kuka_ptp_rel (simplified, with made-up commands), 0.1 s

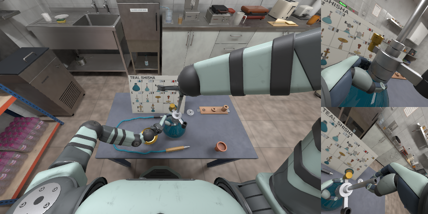R joints 160 4 43 124 47 -11 31, 452 -97 1079, 0 0 -100, 95 -30 0, 4, tips 14 27 104, 14 50 105, 6 38 53, -8 36 47. L joints 60 23 57 97 -46 24 -39, 452 -94 847, 9 -97 -22, -100 -9 0, 50, tips 13 -10 104, 17 -70 105, 4 -75 105, -10 -85 102. Torso joints 737. Base. Head 0 55. Camera 125 2 1459, 57 0 -82, 0 -100 0

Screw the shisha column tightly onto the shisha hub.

R: PTP_REL {A1 -1.41, A2 -3.99, A3 0.11, A4 -4.45, A5 3.89, A6 -6.77, A7 7.46}
R: GRIP(0.0)
R: SET_thumb({thumb_x -0.6, thumb_y -4.7, thumb_z 2.0})
R: SET_index({index_x -1.2, index_y 4.5, index_z 2.1})
L: GRIP(35.1)
